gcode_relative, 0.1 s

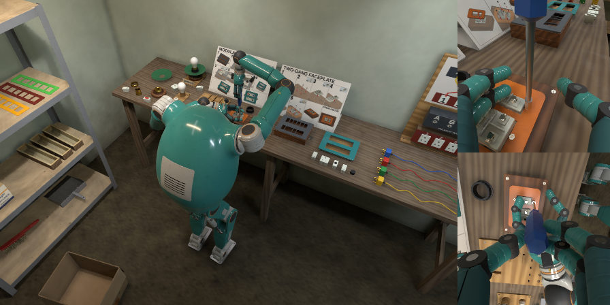R 440 41 1043, 0 -1 -100, -98 -22 0, 13, tips 0 -14 146, 12 18 146, -12 12 146. L 440 27 893, 40 -85 -34, -91 -42 -1, 51, tips 0 35 145, 12 -33 147, -12 -33 146. Base. Camera -872 -680 2171, 58 35 -73, 51 -86 0

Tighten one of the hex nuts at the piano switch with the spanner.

T1 G91 G1 X1.4 Y-1.3 Z0.3 A0.3 B0.4 C-11.9 S0.5
T2 G91 G1 X0.0 Y0.0 Z0.0 A0.0 B0.0 C0.0 S50.3
